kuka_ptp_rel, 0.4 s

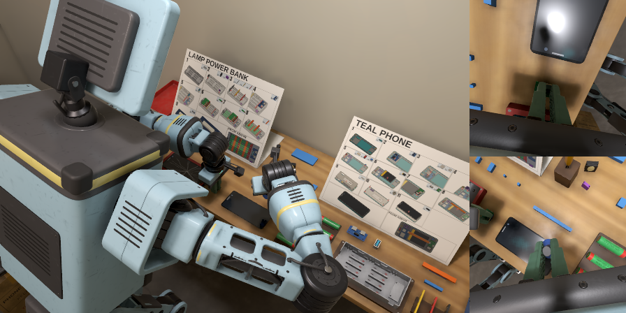R joints 66 75 -59 129 71 -61 7, 417 -282 112, 31 31 -90, 71 -71 0, 10. L joints 80 -5 -84 83 58 -96 -4, 384 -103 24, 1 4 -100, -100 -1 -1, 8. Torso joints 454. Base. Camera -218 -632 1075, 54 40 -75, 59 -81 -1

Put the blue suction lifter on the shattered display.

R: GRIP(0.2)
L: PTP_REL {A1 -0.28, A2 -0.05, A3 -0.28, A4 -0.47, A5 -0.23, A6 0.38, A7 -0.23}
L: GRIP(7.0)
